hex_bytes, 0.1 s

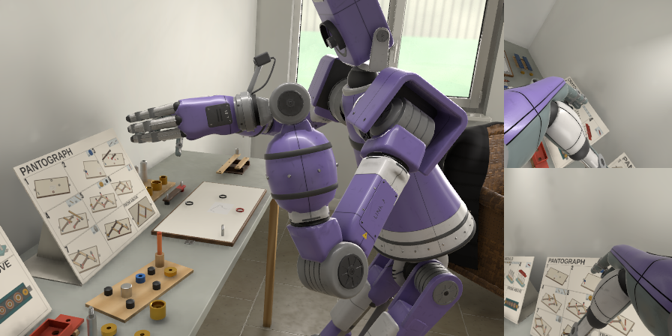R -238 340 1251, -31 62 -72, -92 -37 8, 72, tips 15 -12 123, 15 106 124, 6 43 74, -10 40 66. L -149 174 810, -77 28 57, 60 2 80, 96, tips 15 12 123, 21 -106 124, 4 -106 125, -13 -107 122. Base. Camera 1422, 1 30 95, 100 -4 0

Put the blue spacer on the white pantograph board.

7BF7958368848508EE424800800800800800800800800800800800800800800800800800800000800800800800800800800800800800800800800800800
